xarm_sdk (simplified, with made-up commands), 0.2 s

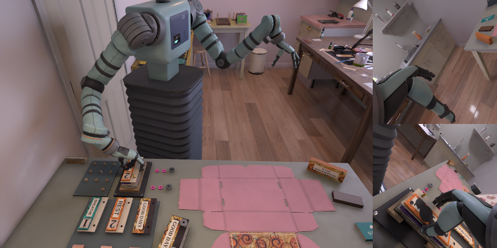R 67 -479 882, -1 3 -100, 94 34 0, 54, tips 13 7 104, 20 73 106, 5 73 105. L 524 184 1116, 0 0 -100, -100 0 0, 81, tips 13 10 103, 18 -89 104, 3 -90 105. Base. Camera 527 -976 1519, -34 75 -57, 92 40 -3
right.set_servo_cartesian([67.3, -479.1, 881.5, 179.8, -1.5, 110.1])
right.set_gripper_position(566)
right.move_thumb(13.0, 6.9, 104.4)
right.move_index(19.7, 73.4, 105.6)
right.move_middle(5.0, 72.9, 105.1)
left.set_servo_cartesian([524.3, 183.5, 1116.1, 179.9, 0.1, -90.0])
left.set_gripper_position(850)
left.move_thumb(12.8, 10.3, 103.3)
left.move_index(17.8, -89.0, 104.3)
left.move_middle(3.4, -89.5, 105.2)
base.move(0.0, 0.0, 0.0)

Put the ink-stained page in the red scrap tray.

right.set_servo_cartesian([67.3, -479.4, 886.9, 179.8, -1.5, 110.1])
right.set_gripper_position(409)
right.move_thumb(13.0, 10.6, 104.4)
right.move_index(19.6, 72.6, 105.6)
right.move_middle(5.0, 70.7, 105.0)
left.set_servo_cartesian([524.2, 183.8, 1116.1, 179.9, 0.0, -90.0])
